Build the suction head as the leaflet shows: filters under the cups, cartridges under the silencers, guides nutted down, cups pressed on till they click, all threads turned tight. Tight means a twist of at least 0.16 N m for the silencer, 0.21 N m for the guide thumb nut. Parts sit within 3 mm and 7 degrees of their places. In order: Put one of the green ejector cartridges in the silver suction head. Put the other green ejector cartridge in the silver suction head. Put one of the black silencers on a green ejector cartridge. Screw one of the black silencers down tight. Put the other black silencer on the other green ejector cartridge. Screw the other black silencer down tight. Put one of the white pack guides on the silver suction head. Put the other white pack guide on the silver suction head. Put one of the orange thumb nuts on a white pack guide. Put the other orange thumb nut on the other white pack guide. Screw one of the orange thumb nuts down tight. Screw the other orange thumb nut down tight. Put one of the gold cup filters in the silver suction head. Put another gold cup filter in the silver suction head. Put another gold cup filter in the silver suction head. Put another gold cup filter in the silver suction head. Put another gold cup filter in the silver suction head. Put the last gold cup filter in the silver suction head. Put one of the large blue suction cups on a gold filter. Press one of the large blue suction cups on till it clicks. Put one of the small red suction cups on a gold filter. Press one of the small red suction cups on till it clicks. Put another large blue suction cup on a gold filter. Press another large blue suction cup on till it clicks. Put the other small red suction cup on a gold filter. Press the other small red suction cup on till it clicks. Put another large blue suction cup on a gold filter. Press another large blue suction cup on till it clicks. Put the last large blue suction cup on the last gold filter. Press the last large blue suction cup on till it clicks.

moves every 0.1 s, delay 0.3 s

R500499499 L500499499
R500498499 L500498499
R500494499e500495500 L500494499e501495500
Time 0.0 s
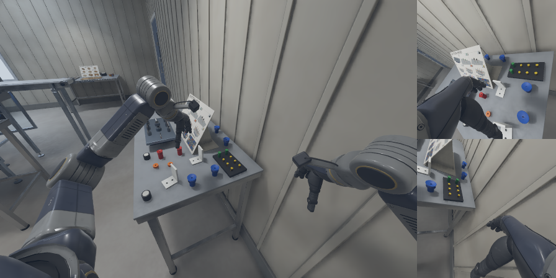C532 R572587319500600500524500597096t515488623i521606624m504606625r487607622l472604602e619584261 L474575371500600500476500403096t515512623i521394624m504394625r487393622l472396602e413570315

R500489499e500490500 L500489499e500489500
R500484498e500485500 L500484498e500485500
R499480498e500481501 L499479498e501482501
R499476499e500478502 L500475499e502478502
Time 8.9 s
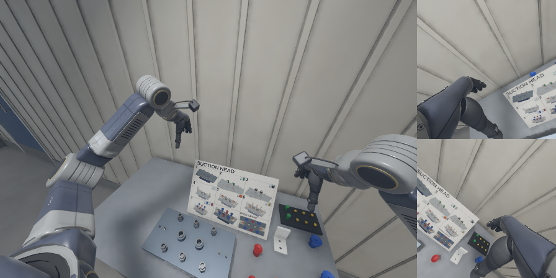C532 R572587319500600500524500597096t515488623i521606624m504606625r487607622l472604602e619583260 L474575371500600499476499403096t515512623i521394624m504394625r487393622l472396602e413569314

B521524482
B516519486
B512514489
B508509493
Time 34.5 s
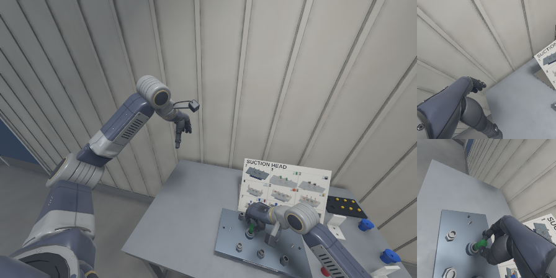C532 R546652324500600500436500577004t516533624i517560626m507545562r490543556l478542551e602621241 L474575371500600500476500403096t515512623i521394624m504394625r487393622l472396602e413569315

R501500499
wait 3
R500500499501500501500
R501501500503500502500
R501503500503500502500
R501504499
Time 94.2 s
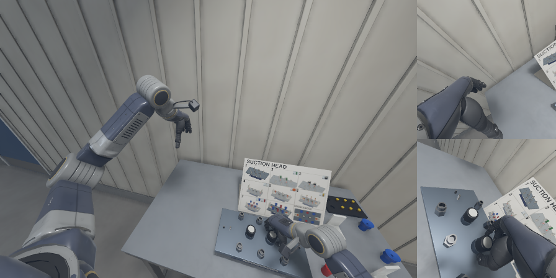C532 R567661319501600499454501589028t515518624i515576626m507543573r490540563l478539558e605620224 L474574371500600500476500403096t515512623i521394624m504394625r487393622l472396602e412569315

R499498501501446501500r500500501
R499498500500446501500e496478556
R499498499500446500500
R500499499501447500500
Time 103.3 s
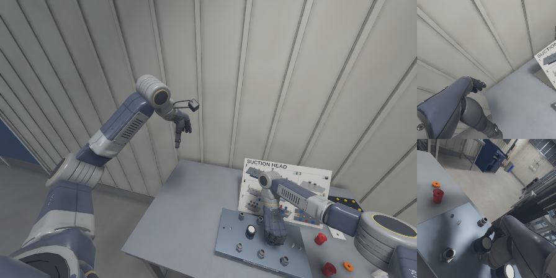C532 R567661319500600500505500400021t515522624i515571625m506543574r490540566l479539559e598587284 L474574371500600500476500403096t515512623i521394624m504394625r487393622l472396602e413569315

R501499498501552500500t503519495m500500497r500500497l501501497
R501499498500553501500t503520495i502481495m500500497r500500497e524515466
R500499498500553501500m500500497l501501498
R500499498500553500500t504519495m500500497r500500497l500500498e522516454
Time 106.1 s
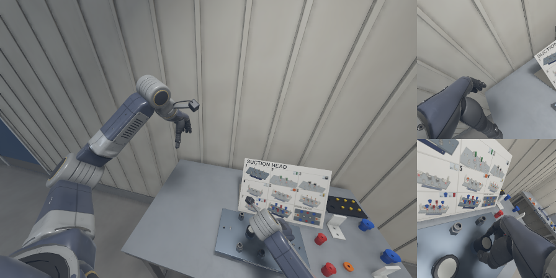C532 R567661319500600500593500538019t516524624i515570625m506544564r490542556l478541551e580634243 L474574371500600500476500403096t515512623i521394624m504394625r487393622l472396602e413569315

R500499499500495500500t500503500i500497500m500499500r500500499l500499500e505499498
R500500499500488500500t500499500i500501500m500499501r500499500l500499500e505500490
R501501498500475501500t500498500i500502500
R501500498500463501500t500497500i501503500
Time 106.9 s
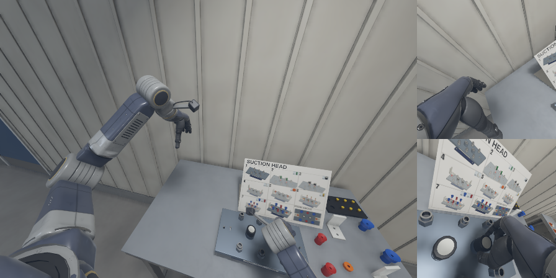C532 R567662319500600500561500579024t516520624i515574626m506544564r490541556l478541551e581635229 L474575371500600500476500403096t515512623i521394624m504394625r487393622l472396602e413569315

R501500498500449501500m500499507r500500505l501498506
R502500498500449501500t499500500m500500506r500500503
R502499499500452501500m500500504r500500502l500500503
R501498500501456501500r500500502l500500502
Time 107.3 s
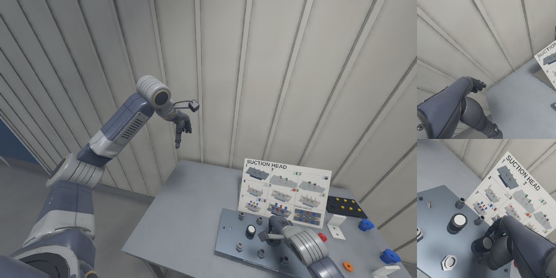C532 R567662319500600499493501600027t516518624i515576626m506544570r490540561l478540555e599626222 L474575371500600500476500403096t515512623i521394624m504394625r487393622l472396602e413569315

R501498500501457501500m500500501r500500502e522473525
R500498500500456501500m500500501r500500502l501500502
R499498501500453500500r500500502
R499498500501450500500r500500502e503481547
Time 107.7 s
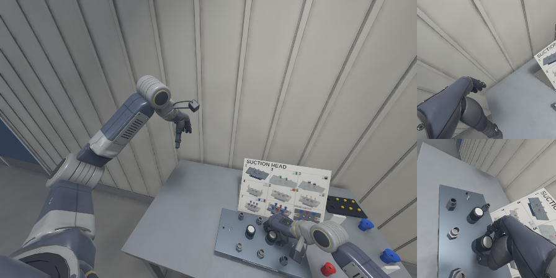C532 R567662318500600500431500572027t515518624i515576626m506543573r490540563l478539558e615610229 L474574371500600500476500403096t515512623i521394624m504394625r487393622l472396602e412569315

R500499500500447501500
R500499500500446501500e491481556
R498499499500446500500
R499499499500447500500
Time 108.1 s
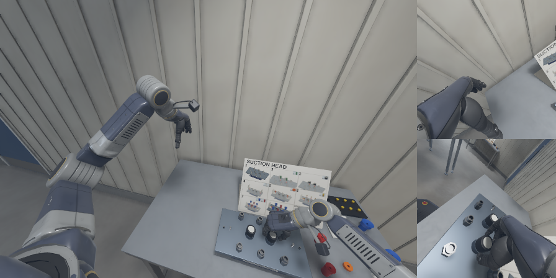C532 R567662319501600500401500516027t515518624i515576626m506543574r490540566l479539560e617604243 L474574371500600500476500403096t515512623i521394624m504394625r487393622l472396602e412569315

R499499499500447500500e475482549
R499499499501446500500
R500499499501446500500e474482537
R501500498500447499500
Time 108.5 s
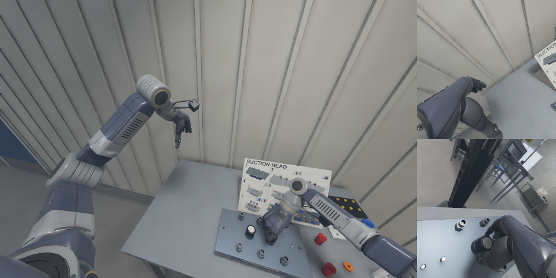C532 R567662319499600500428499431027t515518624i515576626m506543574r490540566l479539560e608594270 L474574371500600500476500403096t515512623i521394624m504394625r487393622l472396602e412569315

R501499499500452499500
R500499499500471500500
hold
hold
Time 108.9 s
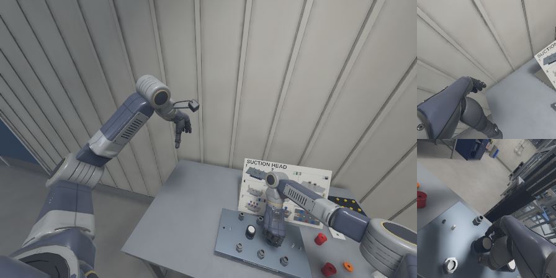C532 R567661319499600500499500400027t515518624i515576626m506543574r490540566l479539560e599588282 L474574371500600500476500403096t515512623i521394624m504394625r487393622l472396602e413569315

hold
hold
Rt500505500i500494500
R499500499500501500500i500489500
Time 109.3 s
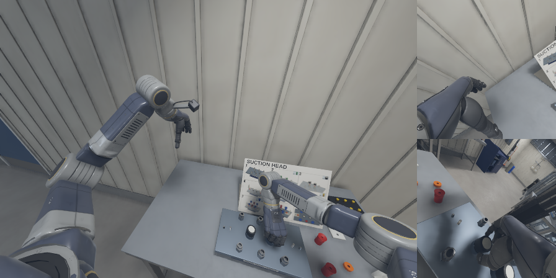C532 R567661319499600500507500400027t515518624i515576626m506543574r490540566l479539560e598588283 L474574371500600500476500403096t515512623i521394624m504394625r487393622l472396602e412569315

R500500499500502500500t500505500i500494500
R500500498500503500500t500500499
R500500499500509500500t500507499i501491498m500500499r500500499l500500499
R500499499500517500500t501516497i502484496m500500497r500500497l500500497e504501496
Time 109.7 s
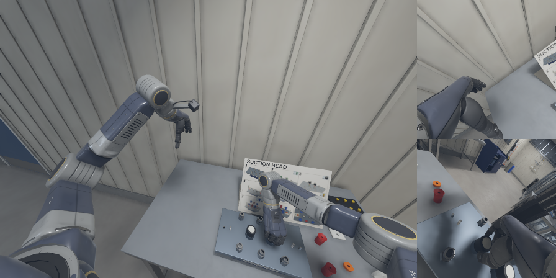C532 R567661319499600500505500400021t515521625i515571626m506543574r490540566l479539560e598588283 L474574371500600500476500403096t515512623i521394624m504394625r487393622l472396602e413569315

R500499499501532500500t502521495i503479494
R500500499501545500500t503520495m500500497r500500497l501500497
R501500499500551500500t503520495i503478494m500500497r500500497l501501497e522513472
R501499498500552500500m500500497
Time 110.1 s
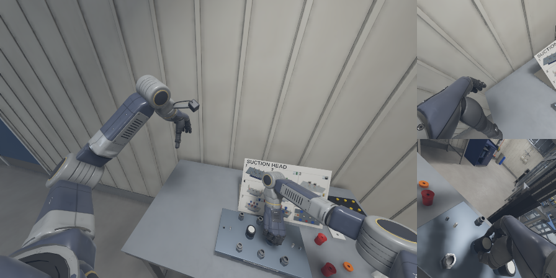C532 R567662319500600500477500403018t514523624i515570626m506543572r490540563l479539557e601590280 L474574371500600500476500403096t515512623i521394624m504394625r487393622l472396602e413569315

R501499498500552500500m500500497r500500497l500500498e524515459
R501500499500553500500t504520495m500500497l500500498
R501500499500553500500m500500497r500501497l500500498e517517451
R501500498501552500500
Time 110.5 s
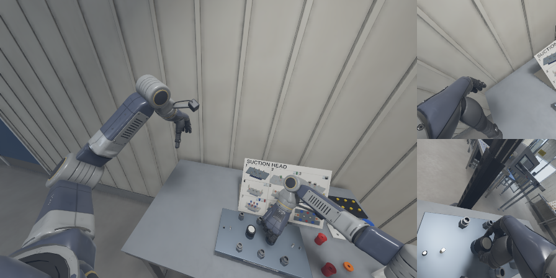C532 R567661319500600500415500448018t513523624i516569626m506544568r490540560l479540554e611596265 L474574371500600500476500403096t515512623i521394624m504394625r487393622l472396602e413569315

R501500498501552500500t504520495m500501497r500501498l500501498e509514449
R501500498500552500500
R501500498500549499500
R501500498500545499500i502478493m500501499r499501499l500501500
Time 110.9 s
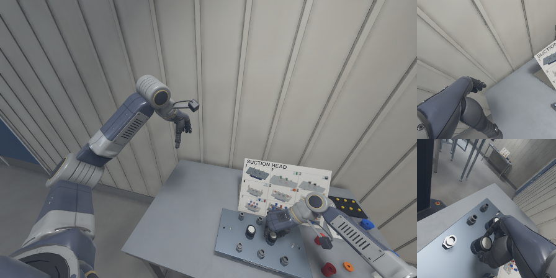C532 R567662319500600500403500526018t514524624i516570626m506544565r490541557l479540552e617603243 L474574371500600500476500403096t515512623i521394624m504394625r487393622l472396602e412569315

R500500498500542500500
R500500498500541499500
R500500498500543499500
R500500498500546499500
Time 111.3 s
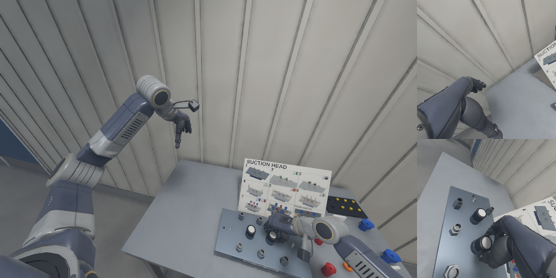C532 R567662319499600499443500582019t515524624i515570626m506545563r490542556l478542551e616609228 L474574371500600500476500403096t515512623i521394624m504394625r487393622l472396602e413569315

R500499498500549499500
R500499498500551498500
R500499499500550498500
R500499498499548499500e459520528
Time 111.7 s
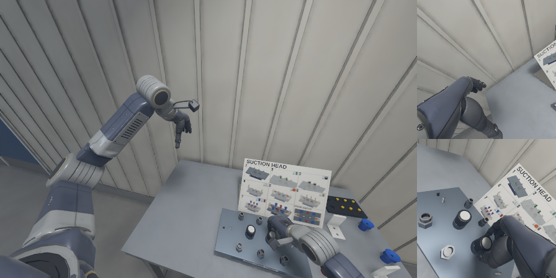C532 R567662319498600500509500600019t515524624i515569626m506545563r490542556l478542551e600625223 L474574371500600500476500403096t515512623i521394624m504394625r487393622l472396602e412569315

R500500498499546499500e479507537
R500499498499545499500
R500499498500539499500
R499499498500522499500
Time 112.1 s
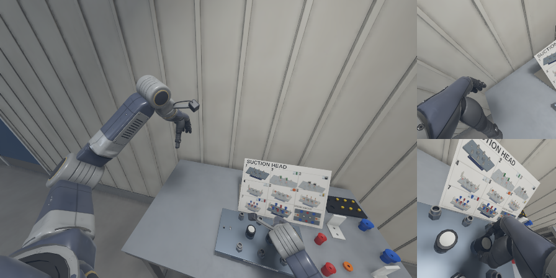C532 R567662319499600500573501568019t515523625i515569626m506545563r490542556l478542551e582635233 L474574371500600500476500403096t515512623i521394624m504394625r487393622l472396602e413569315

hold
hold
Rt503519495i503481495r500501500
R500499498500497499500t501509498i501491498
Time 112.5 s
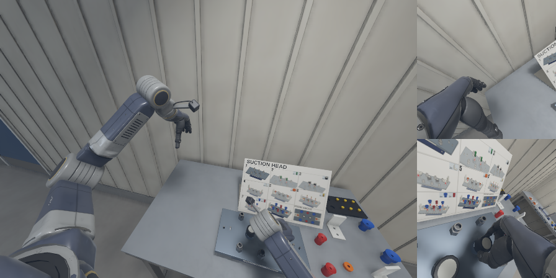C532 R567662319499600500593500537019t515523625i515569626m506545563r490542556l478542551e579634243 L474575371500600500476500403096t515512623i521394624m504394625r487393622l472396602e413569315

R500500499500493499500t499500500i500501500r500499500e505500496
R500500499500481500500t499498500i500502500r500499500
R500500498500467500500t499497500i500502500
R500500498500460500500t499496500i500503500
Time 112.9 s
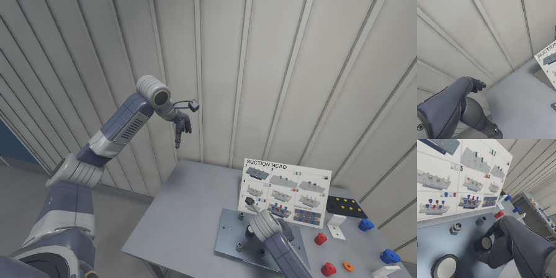C532 R567662319500600500591500542021t516522625i514570626m506545563r490542556l478542551e580634242 L474574371500600500476500403096t515512623i521394624m504394625r487393622l472396602e413569315

R500499499500459500500t500495500i501504500m500499504r500499502l500499501
R501499499500458500500t500498500m500499506r500499506l501498505
R501500499500455500500m500500506l500499503
R501501499500451501500m500500506l500499502
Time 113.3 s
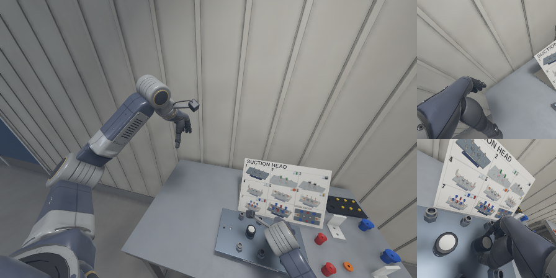C532 R567662319500600500561500579026t515519625i514574626m506545563r490542556l478542551e580636231 L474574371500600500476500403096t515512623i521394624m504394625r487393622l472396602e413569315

R501500498500450501500m500499505r500500502l501498503
R502500498500451501500i500499500m500499504r500500502
R501499499500454501500r500500502
R501498500500457501500m500500501r500500502l500500501
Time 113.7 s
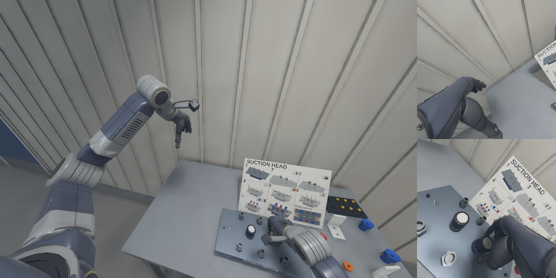C532 R567662319501600500486501599028t515517625i515576626m506544572r490541562l478539556e601624222 L474574371500600500476500403096t515512623i521394624m504394625r487393622l472396602e413569315

R500498500500458500500r500500502l500501501
R500498501500457500500
R500498500500453501500l500501501
R500498500500450501500
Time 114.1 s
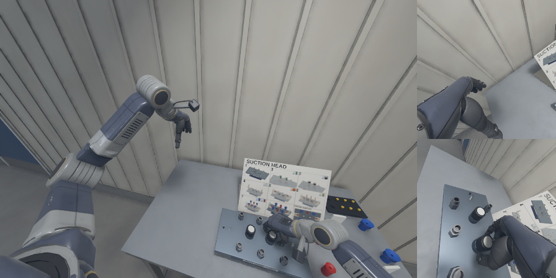C532 R567662318501600499427501568027t515518625i515576626m506544574r490540565l479538558e615609231 L474574371500600500476500403096t515512623i521394624m504394625r487393622l472396602e412569315

R499499500500448501500
R499499499500447501500e491478555
R499499499501448500500
R499499500501448500500e480480551
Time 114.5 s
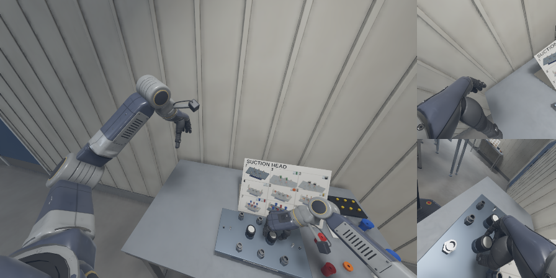C532 R567662319500600500400500500027t515518625i515576626m506544574r490540566l478539559e615603250 L474574371500600500476500403096t515512623i521394624m504394625r487393622l472396602e412569315

R499499499500448500500
R500499499500448499500e473483543
R500500499500448499500
R500499499500449500500
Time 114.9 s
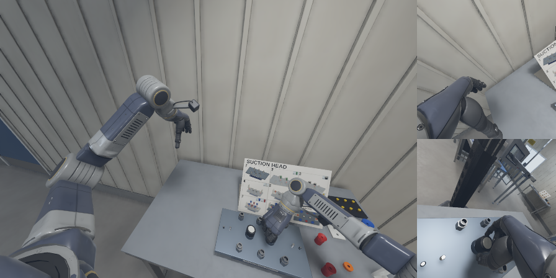C532 R567662319500600500430500428027t515518625i515576626m506544574r490540566l478539559e608594271 L474574371500600500476500403096t515512623i521394624m504394625r487393622l472396602e412569315

R500499499500464500500e484490518
R500500498500485500500
hold
hold
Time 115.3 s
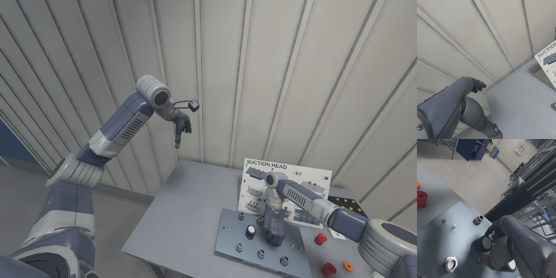C532 R567662319500600500489500401027t515518625i515576626m506544574r490540566l478539559e600590281 L474574371500600500476500403096t515512623i521394624m504394625r487393622l472396602e413569315

Rt500502500i500497500
Rt500511500i500493500
R500499499500502500500t500511500
Rt500501500i500493500
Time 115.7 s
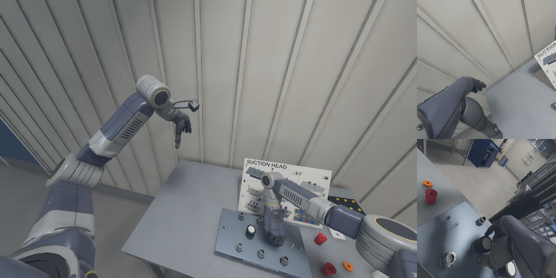C532 R567662319500600500495500400027t515518625i515575626m506544574r490540566l478539559e598588283 L474574371500600500476500403096t515512623i521394624m504394625r487393622l472396602e412569315

R500499498500503500500t500506498i500491498
R500500498500507500500t501518495i502480494m500500498r500500498l501500498
R500500499501524500500t503530490i504471489m500500497r500500497
R500499499501541500500t504533489i505470488m500500497r500500497l501500497e516510482
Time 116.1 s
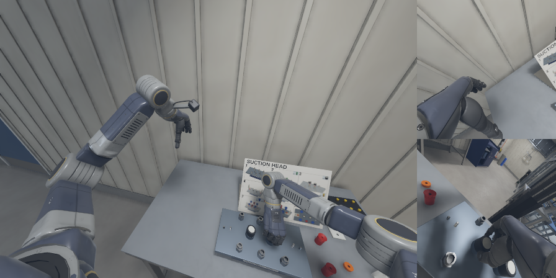C532 R567662318500600500492500400020t515522625i515570626m506544574r490540566l478539559e599589282 L474574371500600500476500403096t515512623i521394624m504394625r487393622l472396602e413569315

R500499499500549500500i505469488m500500497r500500497
R501499499500551500500m500500497r500500497l501500498e523513467
R502499498500551500500t508532489m500500497r500500497l500500498
R502499497500551500500t514531489i491471487m500500497r500500497l500500498e522515456
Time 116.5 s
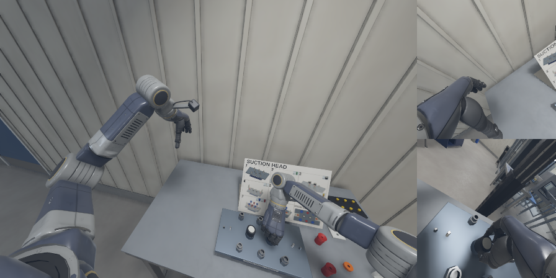C532 R567662319500600500451500413018t513524624i521568626m506544571r490540563l479539556e603591277 L474574371500600500476500403096t515512623i521394624m504394625r487393622l472396602e413569315

R502499497501551500500t518530489i490471486m500500497l500500498
R501499498501551500500t520530489m500500497r500501497l500501498
R501499499501551500500i500469487m500500497e509514452
R501499498500550500500t510532488i504469488m500501498l500501499
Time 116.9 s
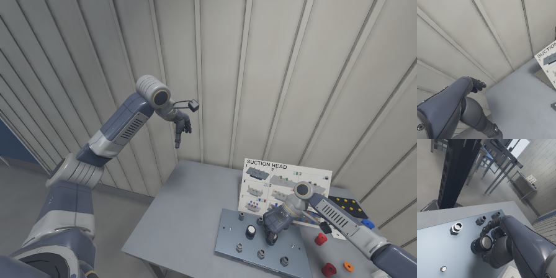C532 R567662318500600500402500482016t510525624i520568626m507544566r490540559l479539554e615600255 L474574371500600500476500403096t515512623i521394624m504394625r487393622l472396602e412569315

R500500497500547500500t504531489i505469489r500501499l500501499
R500499496500544500500t500531489m500501499e500508468
R499499496500541500500e496509475
R498500497500539500500t500530489i504468488r499501499l500501499e488517480
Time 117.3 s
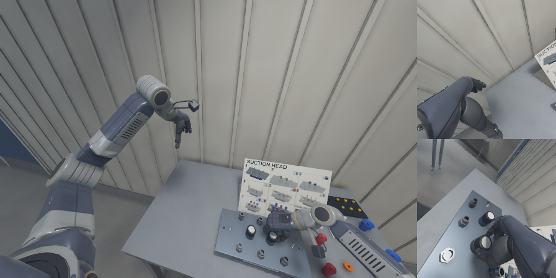C532 R567662319500600500416500555017t523525624i514569625m507544563r490541557l478541552e617606235 L474575371500600499476499403096t515512623i521394624m504394625r487393622l472396602e412569315

R498500497500540499500
R497500497500542499500i499466486r500501499
R495499498500546500500t511529489i491466484
R497499499500548499500t516530489
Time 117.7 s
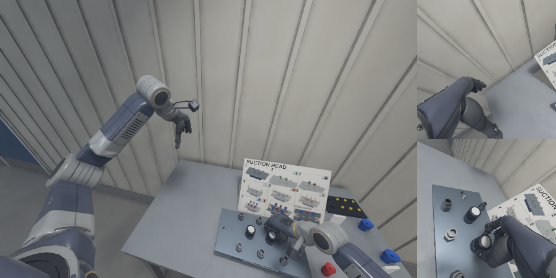C532 R568662319500600500464500593015t513526624i530568626m507545563r490542556l478542551e612613225 L474575371500600500476500403096t515512623i521394624m504394625r487393622l472396602e412569315

R500499499500540498500i501468487
R500499498500530499500t507532488i505470489
R500499498500526499500
R500499498499525499500
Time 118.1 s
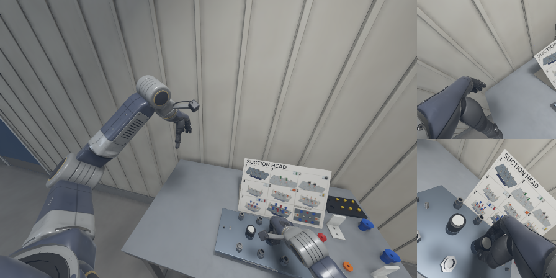C532 R567662319499600500529500596018t518524624i514569625m507545563r490543556l478542551e593630224 L474575371500600500476500403096t515512623i521394624m504394625r487393622l472396602e413569315

R500499498499525499500e482508519
R500499498500523499500
R500499498500515499500
R501499497
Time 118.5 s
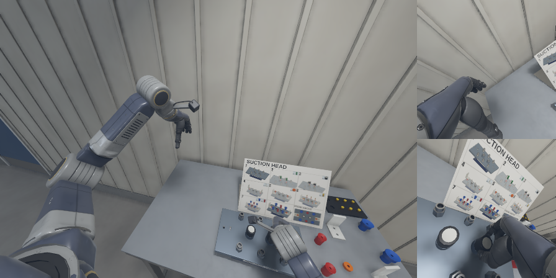C532 R567662319499600500562501578018t514524624i514569626m507545563r490543556l478542551e582635229 L474575371500600500476500403096t515512623i521394624m504394625r487393622l472396602e413569315

Rt516532488i504469488
hold
Rt512525493i502476492
Rt504509498i500492498
